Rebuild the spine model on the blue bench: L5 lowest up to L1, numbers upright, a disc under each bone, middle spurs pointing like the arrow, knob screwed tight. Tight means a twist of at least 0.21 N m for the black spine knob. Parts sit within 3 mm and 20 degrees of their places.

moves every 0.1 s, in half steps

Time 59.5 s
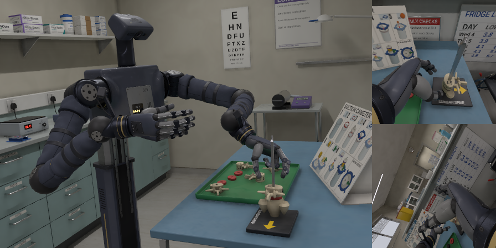C510 R492538503590483541543509410096t515488623i521606624m504606625r487607622l472604602e382590540 L557595530497581441400501507056t515489624i524418625m507418625r490459565l478461559e554551639

L499498517e510494518
Le503500508
L500500500
hold
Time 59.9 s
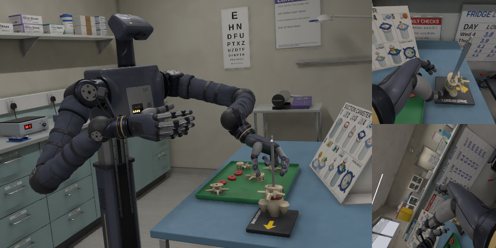C510 R492538503590483541543509410096t515488623i521606624m504606625r487607622l472604602e382590540 L557594533496581441400501508056t515489624i524418625m507418625r490460566l478461559e555551641

hold
hold
Li499499500
Lt500504501i498494501m499510496
Lt500513501i495485501m498526483
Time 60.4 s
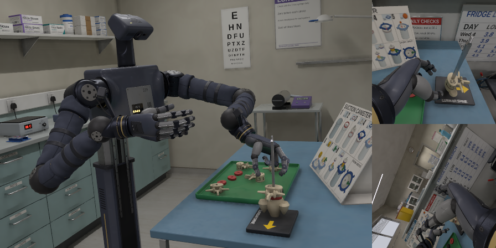C510 R492538503590483541543509410096t515488623i521606624m504606625r487607622l472604602e382590540 L557594533496581441400501508057t515490625i523416626m506420624r490460566l478461559e555551641

Lt500519499i494481499m499534464
Lt500518498i494484498m501526456
Li496491498
hold
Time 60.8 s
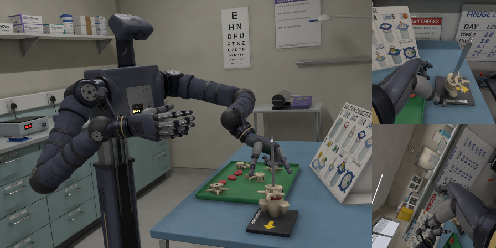C510 R492538503590483541543509410096t515488623i521606624m504606625r487607622l472604602e382590540 L557594533496581441400501508071t515511623i516395624m506456577r490460566l478461559e555551641

Lm500501496
hold
L499500502t500491501i499510501m500500499
L497502512500504500500t500484501i499517498
L495506526502512501500t500485499i500516496
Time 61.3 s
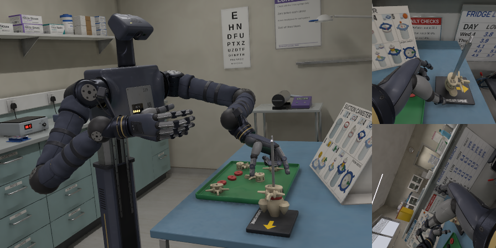C510 R492538503590483541543509410096t515488623i521606624m504606625r487607622l472604602e382590540 L557594533496581441400501508063t515507624i515401625m506456575r490460566l478461559e555551642

L491512549504520500500t500489494i500514487
L488516569505528498500t500493492i500505493e527492576
L486520586507536499500t500497494i500504493e529486596
L482522597510542498500t500496493e525482606
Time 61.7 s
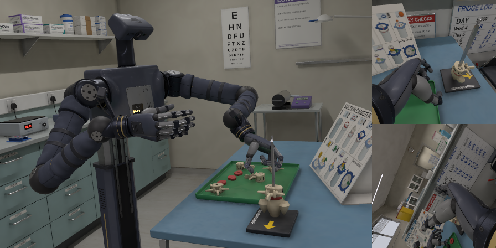C510 R492538503590483541543509410096t515488623i521606624m504606625r487607622l472604602e382590540 L554598547486583447404501528039t515491617i515418614m506456575r490460566l478461559e561549657

L480524603510544498500t500497499i500503499
L479522600510546498500t500491498i501507498m500500497r500500498l500500498
L479524600509546495500t500498500i500501500m500500499r500499500l501500500
L480524598509544495500t500495498i500504499m500500498r500500499l501500499
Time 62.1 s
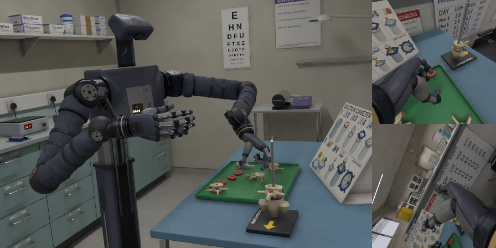C510 R492538503590483541543509410096t515488623i521606624m504606625r487607622l472604602e382590540 L550603570473587460418501558030t515485614i516423612m506456573r490460565l479461558e563546680

L478524598509542495500t501493498i501506499m500500497r500500497l500500498e493466589
L480522594507542494500t500503497i500496500m500500501r500500501l500500501
L480522594507542494500
L480522592507540494500m500500503r500500502l500500502
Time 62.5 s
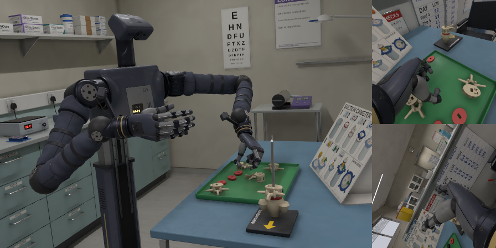C510 R492538503590483541543509410096t515488623i521606624m504606625r487607622l472604602e382590540 L545608591466590474440500580031t515485612i516421612m506456573r490460565l479461559e560539698

L480522592505540494500r500500501
L481522590506540492500
L482520580503536493500
L484516565502530495500
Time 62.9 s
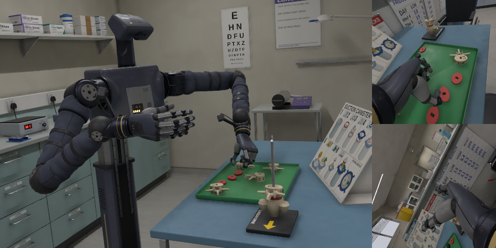C510 R492538503590483541543509410096t515488623i521606624m504606625r487607622l472604602e382590540 L541613610466593486464501593035t515488611i515419612m506456574r490460566l479461559e555535712

L488512545502522496500
L494508528503514497500
L497504512
L498500504
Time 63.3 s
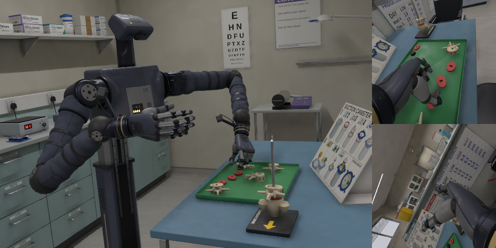C510 R492538503590483541543509410096t515488623i521606624m504606625r487607622l472604602e382590540 L539614617467594491475500597035t515488611i515419612m506456574r490460566l479461559e553534717

hold
L500500500
L498502499
L494510495500502500500
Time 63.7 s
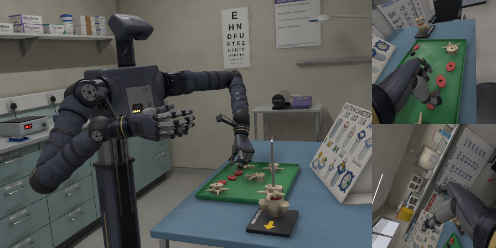C510 R492538503590483541543509410096t515488623i521606624m504606625r487607622l472604602e382590540 L539614617467594491475500597035t515488611i515419612m506456574r490460566l479461559e553534717

L486520492
L483534490
L483542488e517510468
L488542492500502500500
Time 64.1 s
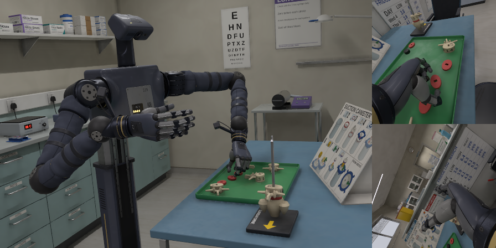C510 R492538503590483541543509410096t515488623i521606624m504606625r487607622l472604602e382590540 L535622615466594492476500597035t515488611i515419612m506456574r490460566l479461559e555536711

L495536498t501495496i501505496
L499524502t502488496i502512496
L502512501t501489496
Lt500492499i500506499
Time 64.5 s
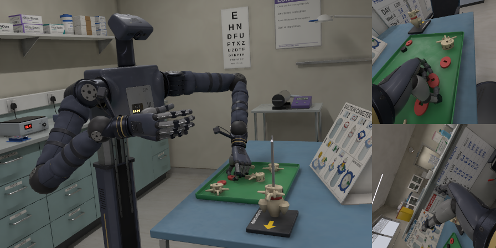C510 R492538503590483541543509410096t515488623i521606624m504606625r487607622l472604602e382590540 L535626615466594492476500597026t517482607i517426609m506456574r490460566l479461559e557538709

L502506501t499499499i500504498r500500499
Lt499496498i501507497m500500497r500500497l500500498
Lt499493498i501510496l501500497
Li501509498m500500497r500500497
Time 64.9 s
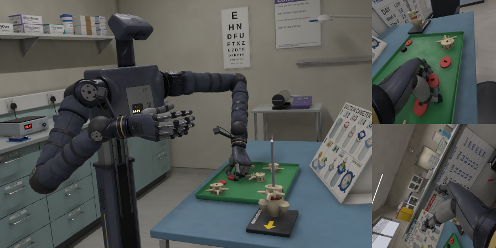C510 R492538503590483541543509410096t515488623i521606624m504606625r487607622l472604602e382590540 L535626615466594492476500597026t518482606i517426607m506456572r490460564l479461558e557538708

Lm500500497r500500497l501499498
Lm500500497r500500497l501500498
hold
Lm500500497r500500497l500500498
L501496503
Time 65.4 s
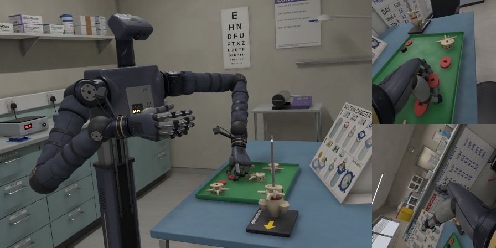C510 R492538503590483541543509410096t515488623i521606624m504606625r487607622l472604602e382590540 L535626615466594492476500597026t517482607i516426608m506456568r490460560l479460555e557538708

L501484503m500500497r500499497l500500498
L500466500m500500497l500499498
L501450498499500502500t500494499i501508497
L500442496498498505500t500497499i501505498m500499498r499499499
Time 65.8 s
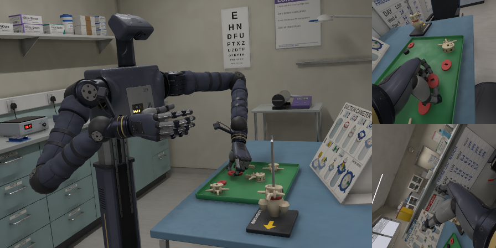C510 R493538503590483541543509410096t515488623i521606624m504606625r487607622l472604602e382590540 L535620615466594492476500597026t516482607i516426608m506456564r491459557l479459552e556536711

L505438489498496510500t500498499r499498499
L511434470497490512500m500500501r499499500
L520430450497484512500
L525428435496478514500t500496499i501506498m500500501e518482469
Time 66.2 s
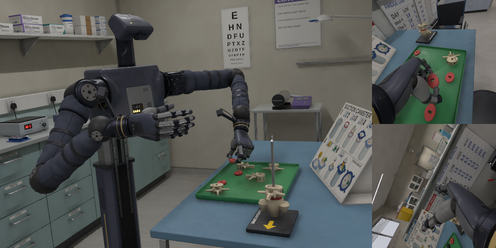C510 R492538503590483541543509410096t515488623i521606624m504606625r487607622l472604602e382590540 L537606609460591487469500595026t517482607i517426608m506456564r490458557l479459552e555532712

L528426423494472513500i501507498m500499499r500499499e520476456
L530426419493472510500t500495499i501508498l500499499
L529426421493472510500t500494499
L529426421495472511500t500493498i501509497
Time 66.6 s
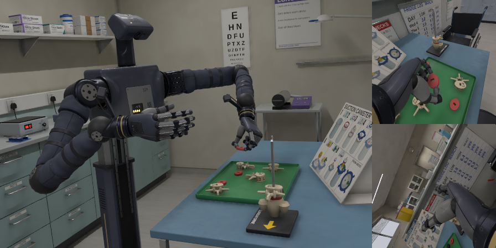C510 R492538503590483541543509410096t515488623i521606624m504606625r487607622l472604602e382590540 L543590592456586475451500587026t517482607i517426608m506455563r490457556l478458551e559528702

L529426421495470506500
L527424420498470499500t500494499i501508498m500500499
L525424419502472495500t500495499i501507498e512458424
L524426417508472493500i501508498e508448409
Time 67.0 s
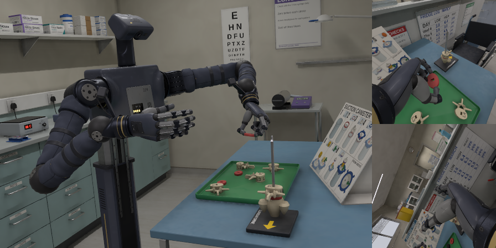C510 R493538503590483541543509410096t515488623i521606624m504606625r487607622l472604602e382590540 L550574574461585465433500575026t517482607i516426608m506455563r490457556l478458551e563521688

L525432415509472491500t500497499i501506498e503450407
L522444411509472491500t500496499e496456397
L518460407510474492500t500495499i501507498e488462389
L516478402510476492500t500494499i501508498e479468381
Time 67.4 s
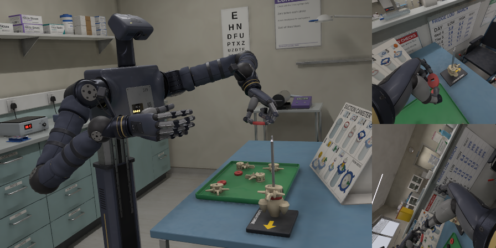C510 R492538503590483541543509410096t515488623i521606624m504606625r487607622l472604602e382590540 L555562555473590465420499560026t517482607i516426608m506455562r490457556l478458551e562512666

L512490400510476492500i501509497
L511496402510478493500t500493498
L510498410509480495500
L509500432506484496500
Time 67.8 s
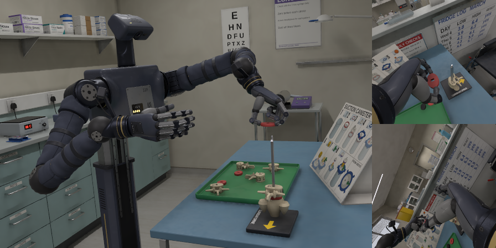C510 R492538503590483541543509410096t515488623i521606624m504606625r487607622l472604602e382590540 L558560534483593469411499546026t517482607i516426608m506455562r490457556l478458551e554509641

L507500455503490497500
L505500480501494498500
Lt500496499i501507498
Lt500498500i501505499m500500501
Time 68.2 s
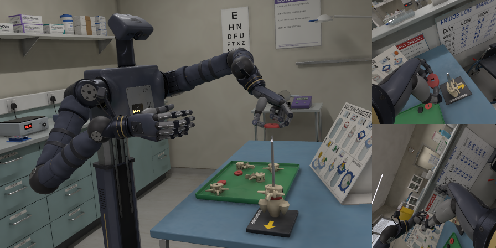C510 R492538503590483541543509410096t515488623i521606624m504606625r487607622l472604602e382590540 L559560528486594469409499541026t517482607i516426608m506455562r490457556l478458551e551509634

Lr500500501l500501501
L499500497t499498499m500501502
L499500488t499497499l501501501
L495502478500498500500
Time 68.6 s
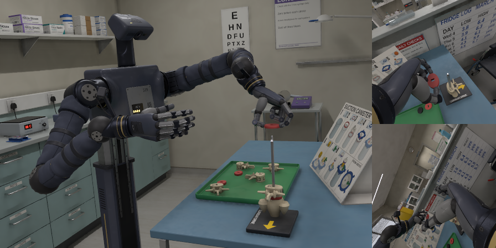C510 R492538503590483541543509410096t515488623i521606624m504606625r487607622l472604602e382590540 L559560527486594469409500541026t517482607i517426608m506456564r490457557l478459552e550510633

L489502460501496498500
L488502449501494498500e463504446
L488506453e467506452
L491510465498496499500e475506467
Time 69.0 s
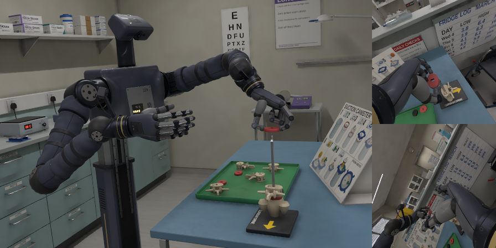C510 R492538503590483541543509410096t515488623i521606624m504606625r487607622l472604602e382590540 L557561518487594469408500538026t516482607i517426608m506456564r490457557l479459552e544511624

L497510483e489510482
L501508498e497506492
hold
hold
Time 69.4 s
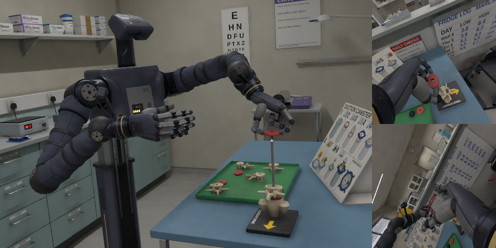C510 R493538503590483541543509410096t515488623i521606624m504606625r487607622l472604602e382590540 L556562516488594468407500537026t516482607i517426608m506456564r490457557l479459552e542512621

hold
L498500499
L500504500
L500506500
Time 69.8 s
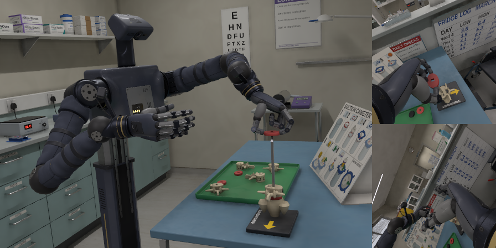C510 R492538503590483541543509410096t515488623i521606624m504606625r487607622l472604602e382590540 L556563516488594468407500537026t516482607i517426608m506456564r490457557l479459552e542512621

L500508500
L498508499
L498508499
L500506500
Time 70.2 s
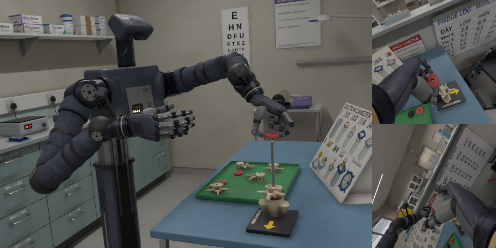C510 R492538503590483541543509410096t515488623i521606624m504606625r487607622l472604602e382590540 L556564515488594468407500537026t516482607i517426608m506456564r490457557l479459552e543513621

L502504501502500501500
hold
hold
L497500501
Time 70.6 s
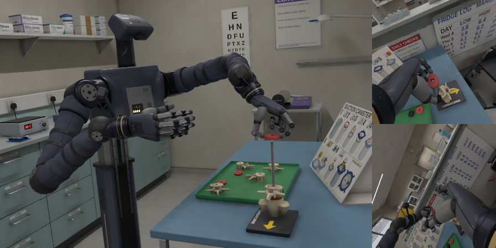C510 R492538503590483541543509410096t515488623i521606624m504606625r487607622l472604602e382590540 L556565515487594469407500537026t516482607i517426608m506456564r490457557l479459552e542514621

L499504502
L500510500t501497499i500504499m500500501r500501501
L500520500498500499500
L500526500496500500500
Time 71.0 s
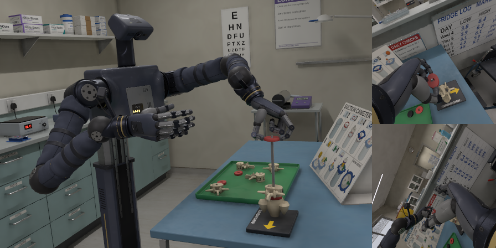C510 R492538503590483541543509410096t515488623i521606624m504606625r487607622l472604602e382590540 L556567515487594469407500537026t517482607i516426608m506456565r490458558l479459552e543515621

L502528501495500502500
L501526503494500504500
L499532502492500503500
L500538500493500501500
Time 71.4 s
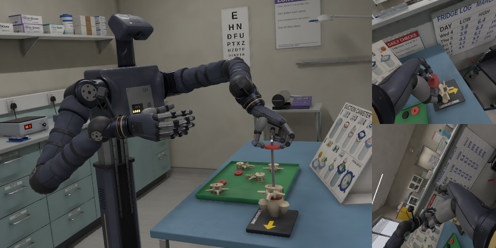C510 R492538503590483541543509410096t515488623i521606624m504606625r487607622l472604602e382590540 L556573516486593465407500537026t517482607i516426608m506456565r490458558l479459552e545518622

L500556500e503524499
L500574500499500502500e500534496
L500584500499500502500e498542490
L500586500
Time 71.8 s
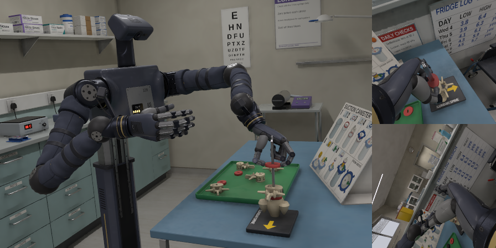C510 R492538503590483541543509410096t515488623i521606624m504606625r487607622l472604602e382590540 L556588515485592463407500537026t517482607i516426608m506456565r490458558l479459552e545526621

L499574502
L499556502t499498500
L500532500t500499500i500501500
L500514500t500501500i500499500
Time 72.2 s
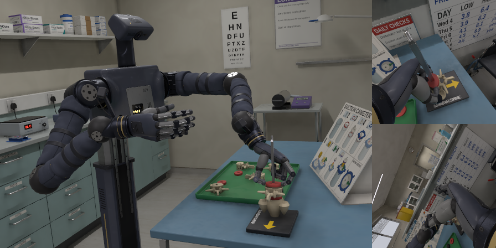C510 R493538503590483541543509410096t515488623i521606624m504606625r487607622l472604602e382590540 L556601515485592463407500537026t517482607i516426608m506456565r490458558l479459552e544533620

Lt500502500i500498500
Lt500504502i500497500
Lt499504502i499496501
Lt498504504i498493505m500501504r500500502l500500502
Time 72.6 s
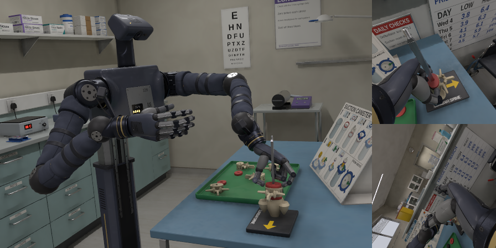C510 R492538503590483541543509410096t515488623i521606624m504606625r487607622l472604602e382590540 L556601515485592463407500537031t517486609i516424608m506456565r490458558l479459552e544533620

Li498493506m500500506r500500504l500501503
Li500497503m500500506
L500498500i500501500m500500505r500500503l501502503
L499492502t500499500r500500502l501502503
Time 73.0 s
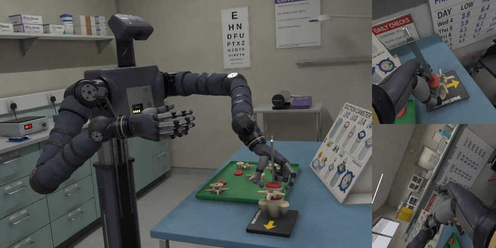C510 R492538503590483541543509410096t515488623i521606624m504606625r487607622l472604602e382590540 L556601515485592463407500537036t515488612i515418613m506456572r490458562l479461556e544533620

L501484503i500501499r500500502
L507478514m500500501r500500502l500500502
L511476529e521472527
L518476548r500501501
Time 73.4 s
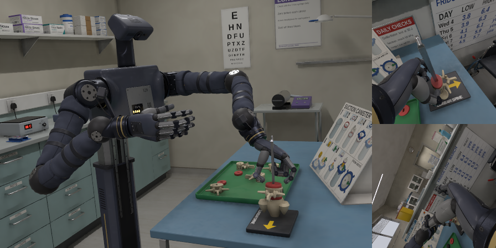C510 R492538503590483541543509410096t515488623i521606624m504606625r487607622l472604602e382590540 L557597518485592463407500537035t515487611i515419612m506457574r490459565l479462559e547530623

L523480561r500501501l500499501
L522488554
L514492537
L507496519r500500501
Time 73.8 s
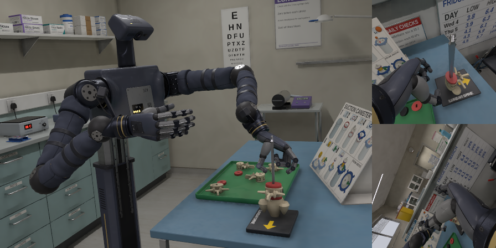C510 R493538503590483541543509410096t515488623i521606624m504606625r487607622l472604602e382590540 L562594529485591462407500537035t515487611i515419612m506457574r490460565l479461560e553526633

hold
hold
hold
hold
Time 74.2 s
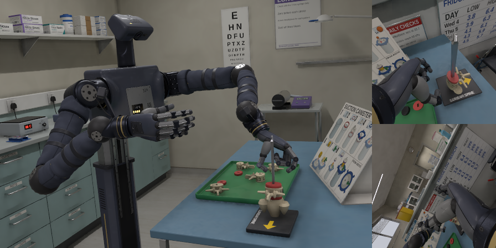C510 R492538503590483541543509410096t515488623i521606624m504606625r487607622l472604602e382590540 L562594530485592463407500537035t515487611i515419612m506457574r490459566l479461560e554526634

Lt500501501i500498503m500500502
Lt501507508i502491510m499497518
Lt503515512i504483513m499482539
Lt500521510i506482509m500449546
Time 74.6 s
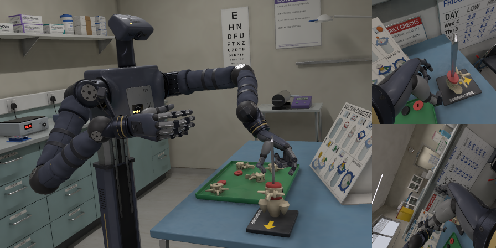C510 R492538503590483541543509410096t515488623i521606624m504606625r487607622l472604602e382590540 L562594530485592463407500537049t517495619i516408622m505454594r490459566l479461560e554526634

Lt499517504i506487502m501446532
Lt499509500m501457511
Lt499504499i503497499m501479500
Li502499500
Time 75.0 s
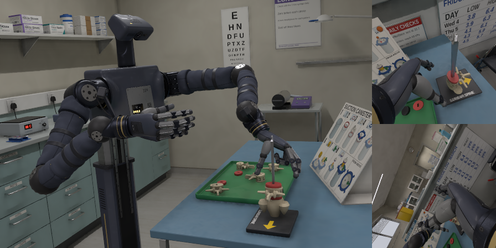C510 R492538503590483541543509410096t515488623i521606624m504606625r487607622l472604602e382590540 L562594530485592463407500537096t516511623i522395624m506399626r490459566l479461560e554526634

Lt499498501i501504501m500502500
L492500503497498501500t500489501i500515501m500512500
L481504509492498503500t500488501i500514501m500512500
L461510518482496505500t500487501i500511500m500512500e513510524
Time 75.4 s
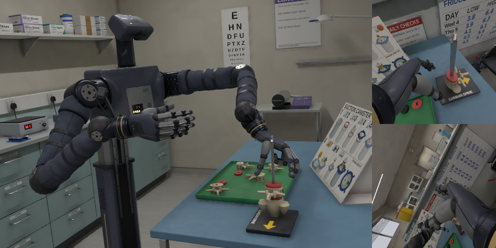C510 R492538503590483541543509410096t515488623i521606624m504606625r487607622l472604602e382590540 L561594530485591461407500537089t515507624i523405626m506402625r490459566l479461560e555527635

L442514526474492510500m500512500e517518534
L421518534466488513500i500504500m500505500
L405522540459488512500t500498498i500504500m500505500
L399520540457488512500t500495499i500504500e508600541
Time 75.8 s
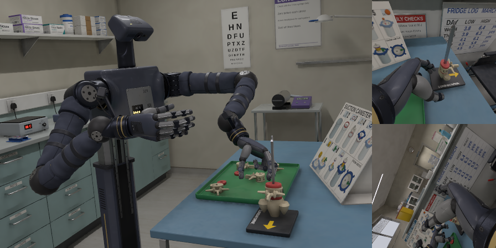C510 R492538503590483541543509410096t515488623i521606624m504606625r487607622l472604602e382591539 L547597536482580442405500530068t515496625i523412626m506413625r490459566l479461560e558535643

L399522540459486512500t500497500e492632538
L411520547467486509500t499500500i500499500e479638541
L424520556478486505500t500496500i500502500m500503500r500500499l500500499e469630543
L445518568488486501500t500499500i500501500m500501500r500501500l501500500e465612552
